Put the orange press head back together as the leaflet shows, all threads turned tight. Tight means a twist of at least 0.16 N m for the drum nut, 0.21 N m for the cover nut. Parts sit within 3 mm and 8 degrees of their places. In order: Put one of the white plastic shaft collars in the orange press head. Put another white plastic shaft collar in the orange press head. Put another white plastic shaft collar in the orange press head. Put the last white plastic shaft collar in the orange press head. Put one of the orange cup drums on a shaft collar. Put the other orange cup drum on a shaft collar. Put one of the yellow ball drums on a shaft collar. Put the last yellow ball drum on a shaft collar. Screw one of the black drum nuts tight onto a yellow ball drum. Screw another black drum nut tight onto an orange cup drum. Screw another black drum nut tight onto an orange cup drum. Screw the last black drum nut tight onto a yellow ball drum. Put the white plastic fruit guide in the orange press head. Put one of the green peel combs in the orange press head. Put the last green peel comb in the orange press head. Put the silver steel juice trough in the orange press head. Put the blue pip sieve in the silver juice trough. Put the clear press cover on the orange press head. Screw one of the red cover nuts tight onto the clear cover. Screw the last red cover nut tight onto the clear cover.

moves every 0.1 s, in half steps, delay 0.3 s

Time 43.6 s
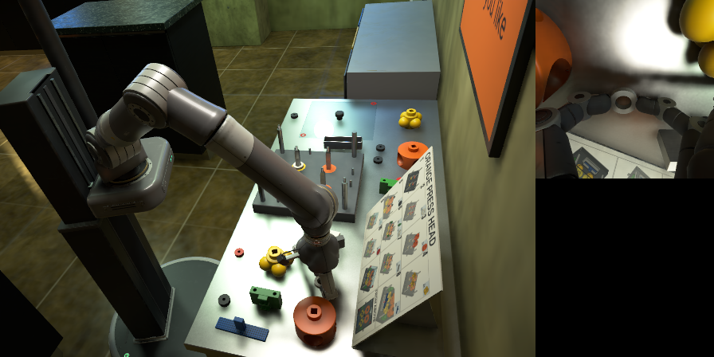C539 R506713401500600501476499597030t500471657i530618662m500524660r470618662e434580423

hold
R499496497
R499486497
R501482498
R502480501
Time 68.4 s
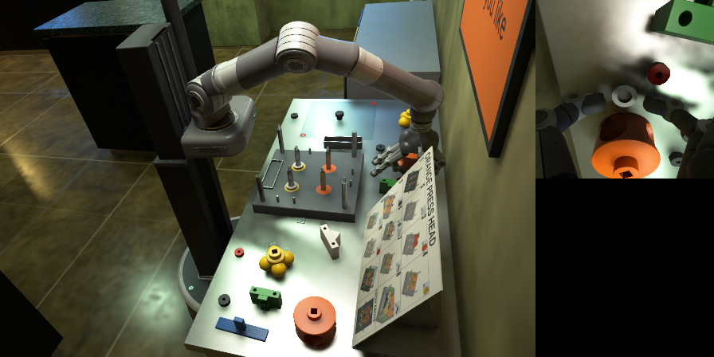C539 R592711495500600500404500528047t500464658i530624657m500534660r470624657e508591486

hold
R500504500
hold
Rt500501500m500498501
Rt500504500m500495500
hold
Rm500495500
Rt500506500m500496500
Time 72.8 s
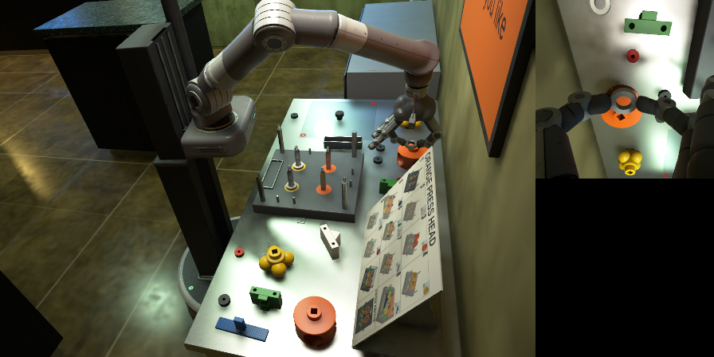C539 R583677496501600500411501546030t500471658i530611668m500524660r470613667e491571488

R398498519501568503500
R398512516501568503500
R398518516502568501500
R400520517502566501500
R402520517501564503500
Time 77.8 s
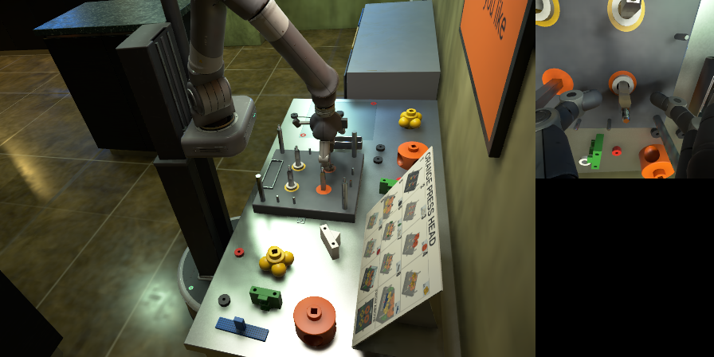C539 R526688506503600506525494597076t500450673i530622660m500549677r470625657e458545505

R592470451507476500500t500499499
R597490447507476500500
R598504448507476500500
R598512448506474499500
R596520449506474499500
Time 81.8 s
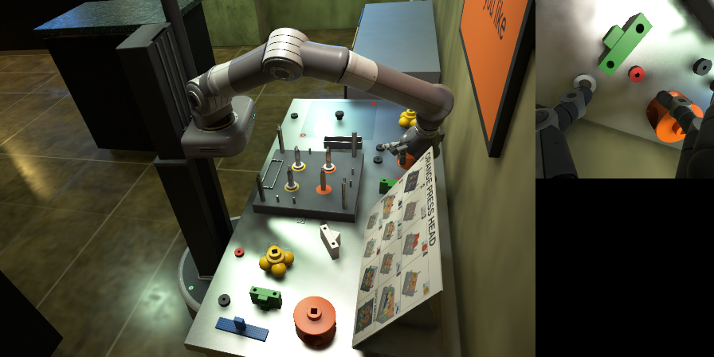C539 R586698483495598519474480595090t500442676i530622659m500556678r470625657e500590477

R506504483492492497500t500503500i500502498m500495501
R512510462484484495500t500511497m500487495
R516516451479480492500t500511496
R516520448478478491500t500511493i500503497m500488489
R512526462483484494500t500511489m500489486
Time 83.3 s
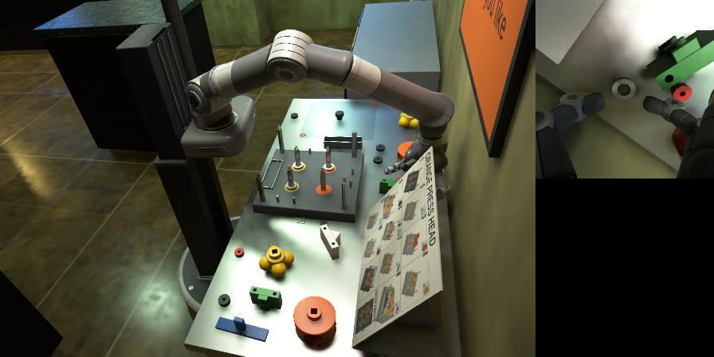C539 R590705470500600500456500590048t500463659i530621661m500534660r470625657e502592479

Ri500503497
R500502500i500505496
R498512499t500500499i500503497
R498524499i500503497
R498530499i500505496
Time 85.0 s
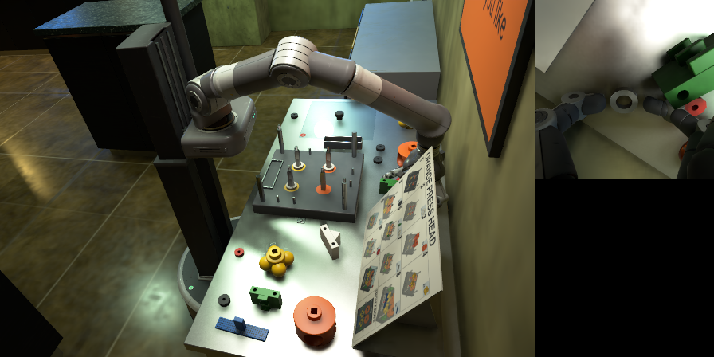C539 R590713470500600500456500590042t500466657i530625657m500531659r470625657e504596478

Rm500496501
Rt500503501m500496501
Rt500498500m500500501
Rt500500499i500497503m500498499r500496503
Ri500493506m500497499r500493506
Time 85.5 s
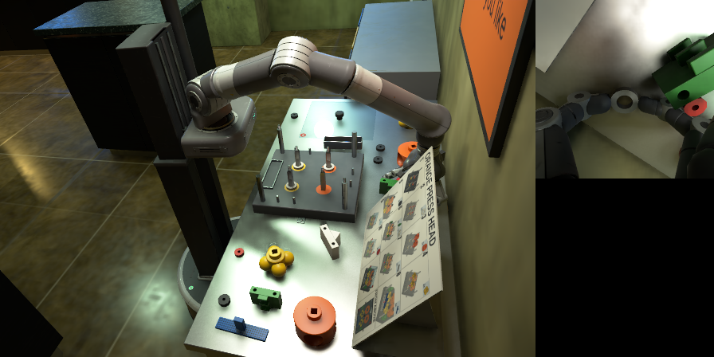C539 R590713470500600500456501590033t500471658i530625657m500526659r470625657e504596478

Rt500502499i500493506r500493506
Rt500502500i500492506m500497500r500492506
Ri500492506r500492506
hold
Rt500503500i500492506m500497499r500492506
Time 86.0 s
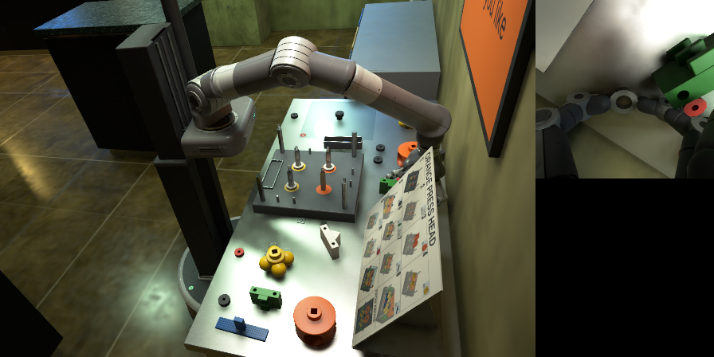C539 R590713470500600500456500590032t500470657i530620661m500525659r470620661e504596478

hold
hold
Ri500492506m500496499r500492506
R499500497
R499490497
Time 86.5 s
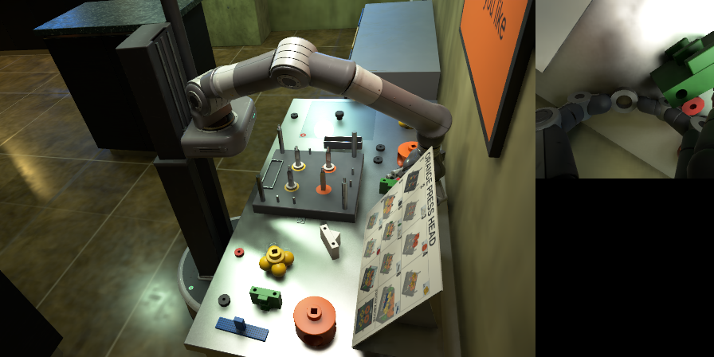C539 R590713470500600501456499590031t500471657i530617663m500525660r470617663e504597477

R502484497
R501482498
R500482500
R500482500i500498501r500498501
R500486500
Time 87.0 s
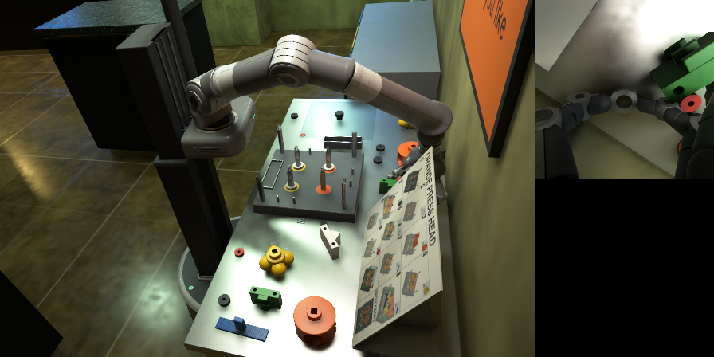C539 R590710470500600500456500590031t500471658i530610669m500525660r470610669e503594478

hold
R499498502i500498501r500498501
hold
hold
R500482500
R500460500
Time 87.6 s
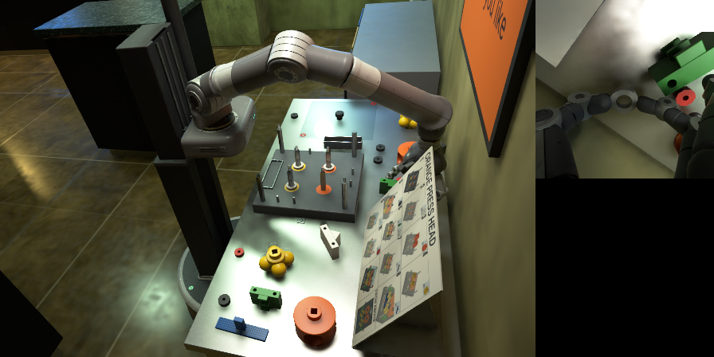C539 R590707470500600500456500590031t500471658i530607670m500525660r470607670e503592479

R494440501500502500500e481470500
R487426501500504500500
R474414507500508500500
R459410519502512501500
R446418537502516501500
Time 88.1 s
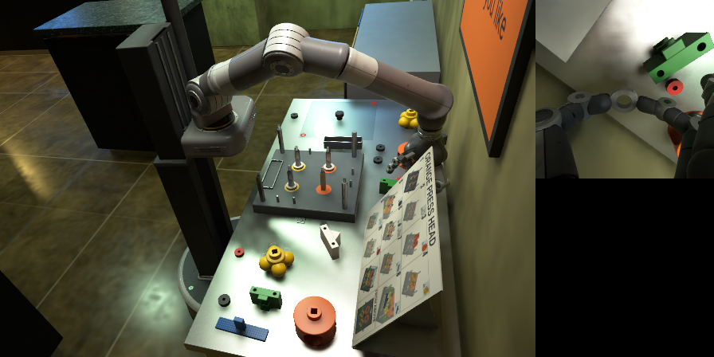C539 R589695470501600500457501590031t500471658i530606671m500525660r470606671e498585479

R436430550499520502500
R431444561499522502500
R427456568502524501500
R420466563502526501500
R411472553501528503500
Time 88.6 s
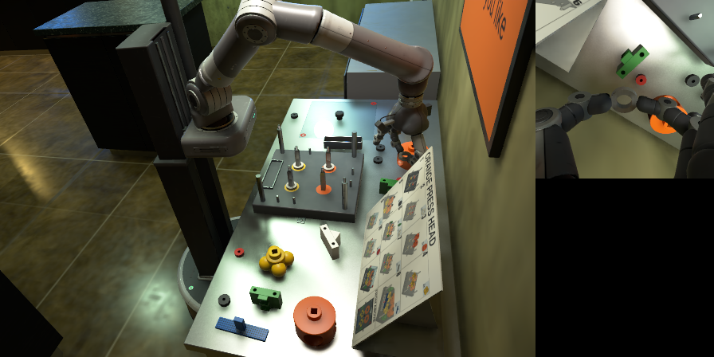C539 R573674481501600499473501596031t500471658i530606671m500525660r470606671e483564487

R402478528502528501500
R397482499502530501500
R397488473502528501500
R401496459502526501500
R403506456501526503500
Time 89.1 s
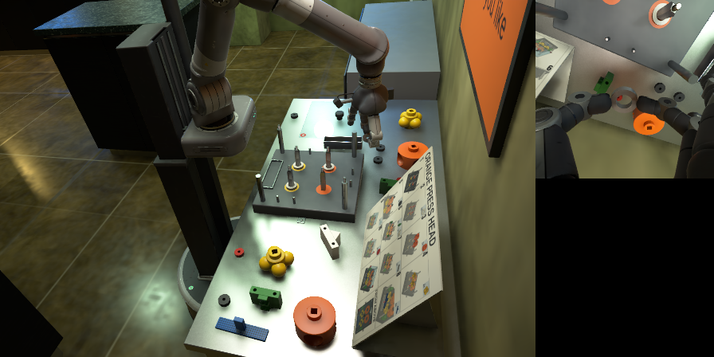C539 R548666491501600499499501600031t500471658i530606671m500525660r470606671e463547502

R408514459501526503500
R423530476501520503500
R443546490501516503500
R469550497500510500500
R487544499
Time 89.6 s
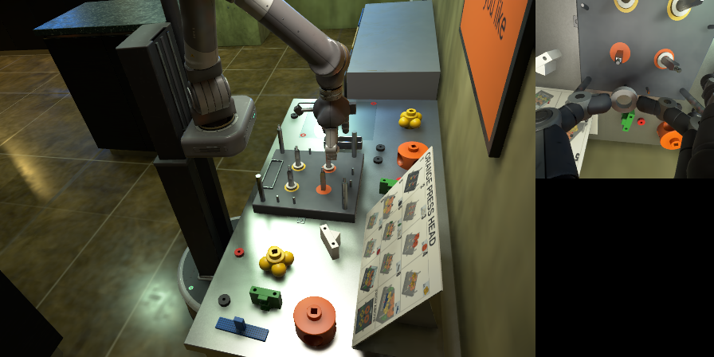C539 R522670481501600499523501597031t500471658i530606671m500525660r470606671e449541513

R494524501
hold
hold
hold
R501506498e500504486
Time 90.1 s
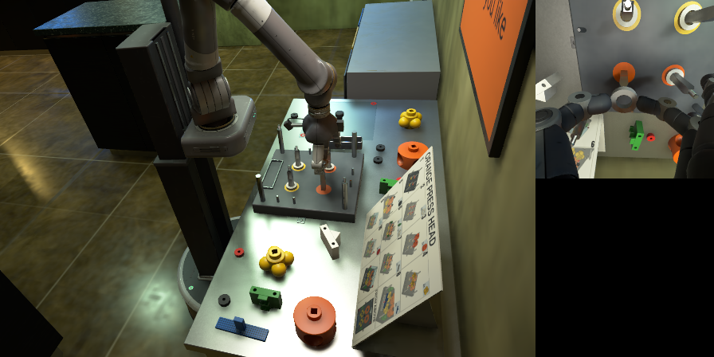C539 R518679481501600499527500596031t500471658i530606671m500525660r470606671e451542510

R499514497e503506480
R499522497
R500526500
R500524500
R500524500
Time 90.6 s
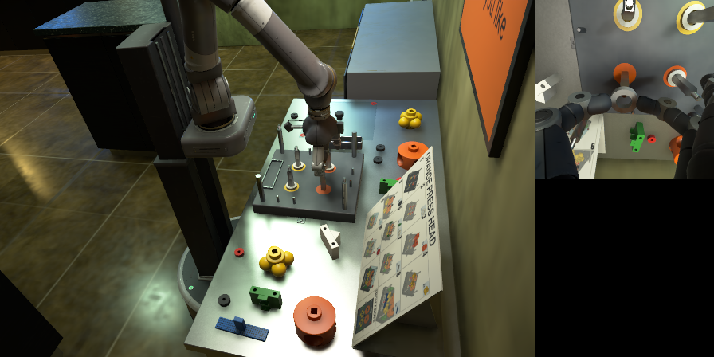C539 R518681481501600499527501596031t500471658i530606671m500525660r470606671e451543506

R500528500
R500532500
R500542500
R500548500500500500500
R500546500503500499500
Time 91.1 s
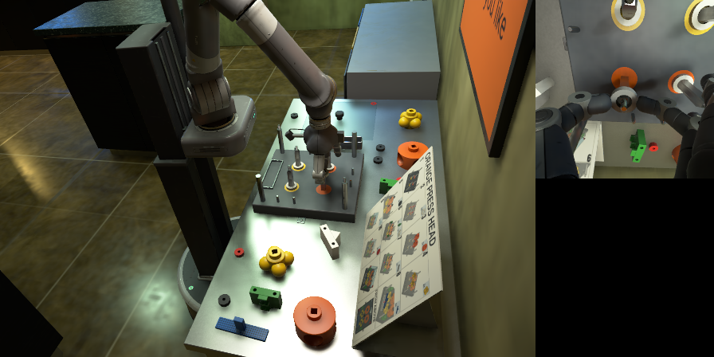C539 R518689481500600499527501596031t500471658i530606671m500525660r470606671e455546500

R500540500507500497500
R498532499508500498500
R498524499508500498500
R500512500
R500502500501500498500
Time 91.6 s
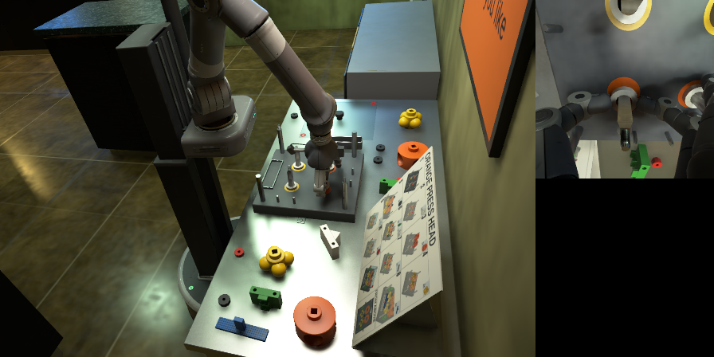C539 R518701481501600504527496596031t500471658i530606671m500525660r470606671e461552491

hold
hold
Rt500501499m500498499
Rt500499500m500499500
Rt500498500m500502500
Rt500497500m500503500
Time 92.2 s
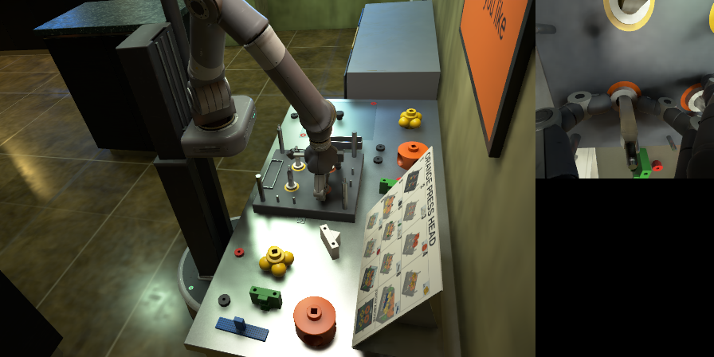C539 R518703481502600506527493596031t500471658i530606670m500525660r470606670e460553488

R500498500t500496500m500504500
R500496500t500494500i500505497m500506500r500505497
R500480500t500496500i500512492r500512492
R500460500i500514490m500504500r500514490
R499438497i500512491r500512491
R500422493i500508494r500508494
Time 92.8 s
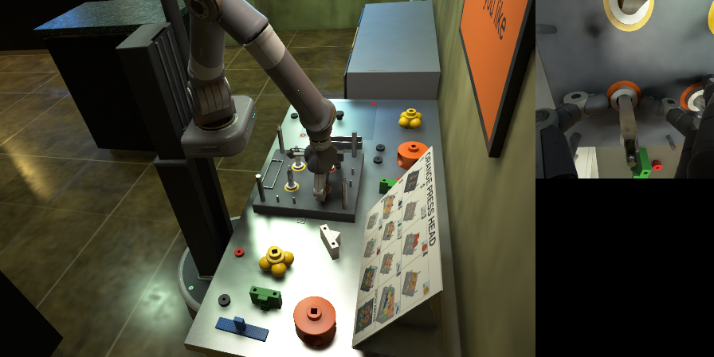C539 R518701481502600506527494596043t500465658i530611668m500531660r470611668e459552489

R498410485
R495408473499500502500i500502498r500502498
R492424453496500502500r500502498
R490448433496500502500i500503497r500503497
R488476424496500502500
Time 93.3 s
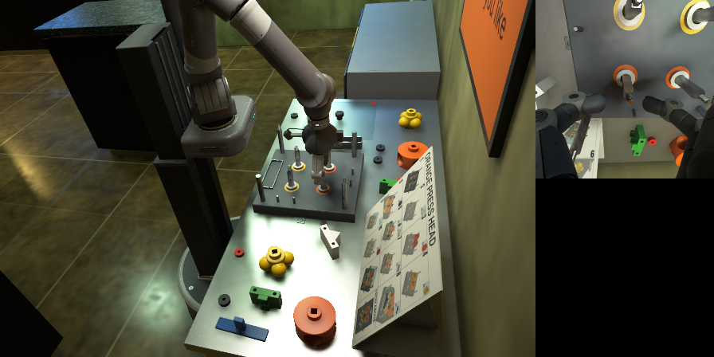C539 R517679477502600505527495596045t500464658i530622659m500533660r470622659e449544504

R489498427496500502500
R492506441496500502500i500504496r500504496
R493504458496500502500
R495502478
hold
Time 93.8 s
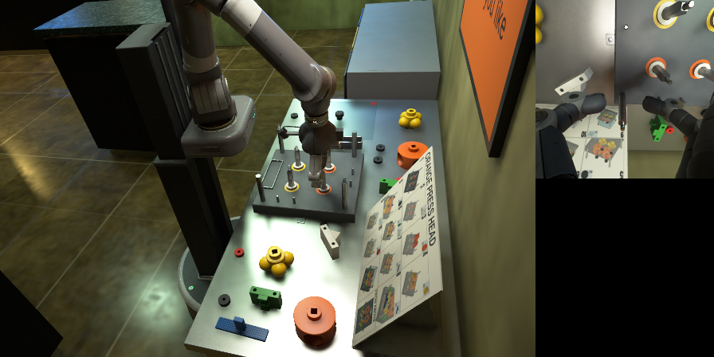C539 R514673459501600501527498596046t500464658i530622659m500533660r470622659e447544500

hold
hold
Rt500498503i500502498m500502503r500502498
Rt500487512i500495504m500514512r500495504
Rt500468520i500482513m500535519r500482513
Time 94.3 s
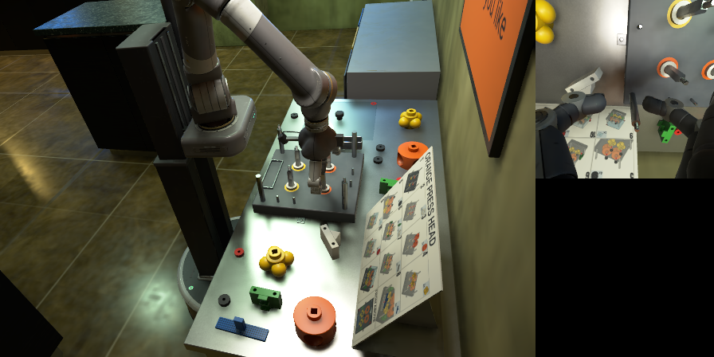C539 R514673456500600500527500596046t500464658i530622659m500533660r470622659e447545499

Rt500451516i500473516m500544516r500473516
Rt500458508i500478512m500538507r500478512
Rt500472500
Rt500487497i500495501m500512498r500495501
hold
Rm500504499r500499500
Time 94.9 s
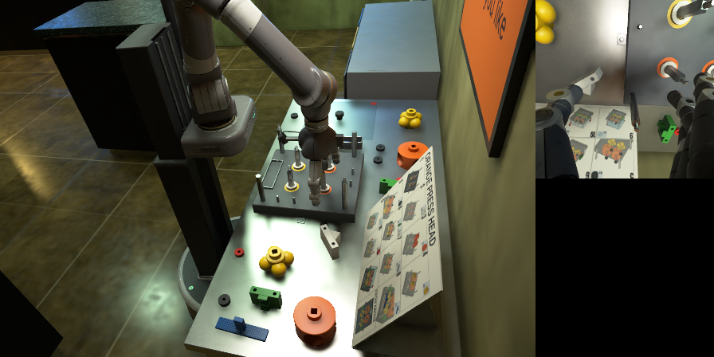C539 R514673456500600500527500596143t500416678i530594678m500582680r470594677e447545499

R497502489500504500500t500506499i500492500m500492499r500491500
R493506470500508500500t500511500i500488500m500489500r500488500e495508478
R481510451500512500500t500512500i500488500m500489500r500489500e492512471
R468512438500518500500t500510500i500489500m500491500r500490500e489512472
R455512432500520500500t500507500i500496500m500496500r500496500
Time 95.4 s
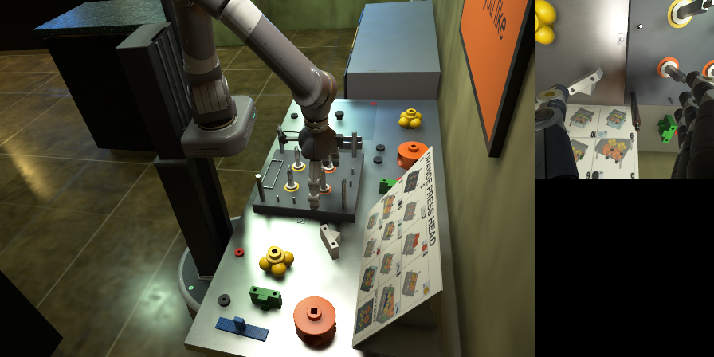C539 R513673454500600500529500596149t500412676i530586678m500585679r470585679e447546497

R442514426500522500500i500496500m500496500r500496500
R436516422500524500500t500499500r500498500
R437516420498524499500t500500499
R446516417497524501500t500498500i500500499m500500499r500500499
R458516412499524502500t500503500i500498500m500498500r500498500
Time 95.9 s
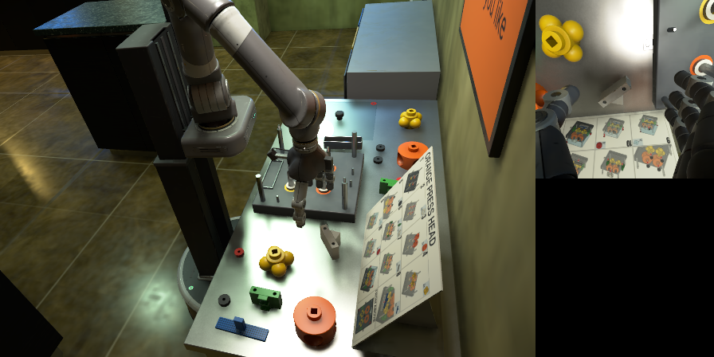C539 R502677436500600501546499589126t500425677i530574678m500574678r470574678e443549489

R477518408500524500500t500501500i500499500m500501500r500500499
R497518404500526500500i500500501m500499500r500499500
R516516404497524501500t500501500i500501500m500500499
R531516406497522501500m500499500
R538516408497522501500
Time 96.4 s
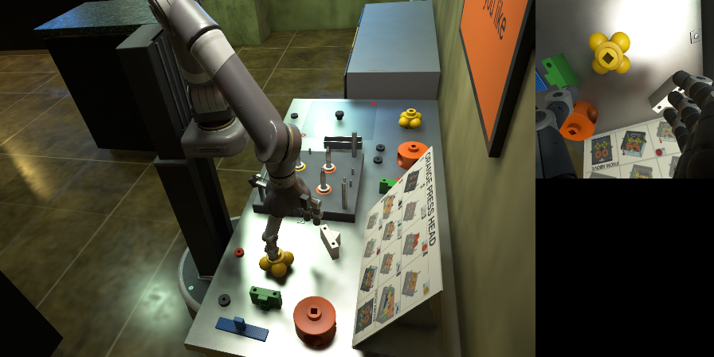C539 R490681411501600501566499575125t500425676i530572678m500573678r470572678e442558475

R537516410497522501500
R533514417498520499500r500501500
R523512425498518499500
R511510436497516501500
R506508452497512501500
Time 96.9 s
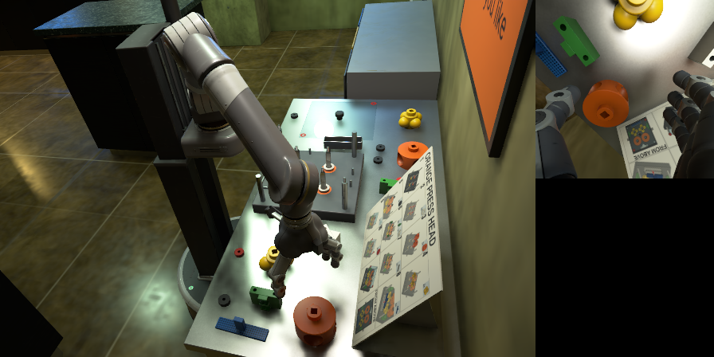C539 R498686385500600501581500559124t500425676i530573678m500572678r470572678e452576459

R500504469498508499500
R500502488498504499500
hold
R502498501
hold
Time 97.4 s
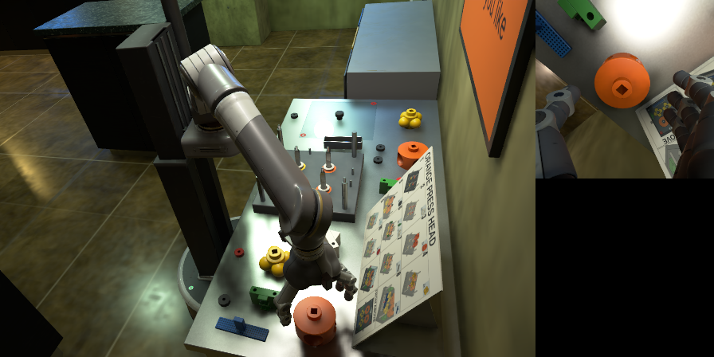C539 R500688372500600501587500549124t500425676i530573678m500572678r470573678e456586453

hold
R500518500500492500500t500504499i500496500m500496500r500495500e492510490
R498538499500484500500t500512499i500488500m500488500r500488500
R497550498500486500500i500488500m500488500r500488500
R500550500500492500500t500509500i500488500m500488500r500488500
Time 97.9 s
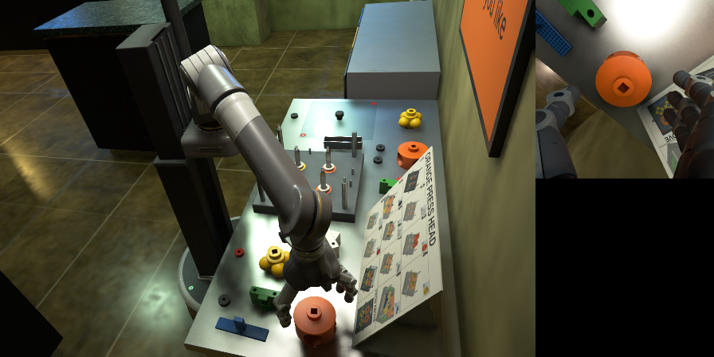C539 R501689372500600500587500549124t500425676i530573678m500572678r470573678e455586452

R499540502t500505500i500488500m500489500r500488500
R499528502t500505500i500495500m500495500r500495500
R500512500t500506500i500495500m500499500r500495500
R500504500t500499500i500499500m500498500
Rt500506501i500495500m500493500r500494500
